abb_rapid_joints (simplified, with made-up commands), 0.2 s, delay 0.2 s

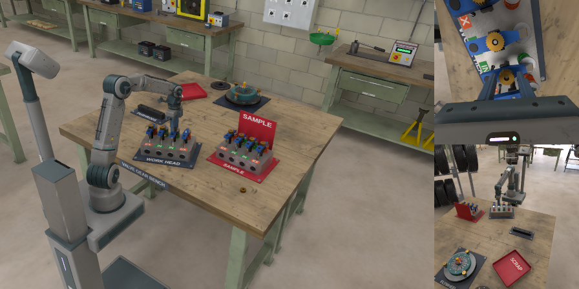R joints -21 24 -26 94 11 65 -110, 569 10 1135, -1 -1 -100, 98 21 -1, 39. Torso joints 591. Base. Camera -642 -957 2050, 73 41 -55, 53 -85 6
MoveAbsJ [-20.9,24.2,-26.2,93.7,11.1,65.2,-110.1], v10, fine, tool0;
g_MoveTo 38.9;
Set_torso [590.5];
Set_base [0.0,0.0,0.0];

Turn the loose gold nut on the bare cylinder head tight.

MoveAbsJ [-20.1,24.2,-25.1,93.6,10.7,65.0,-114.1], v30, fine, tool0;
g_MoveTo 25.9;
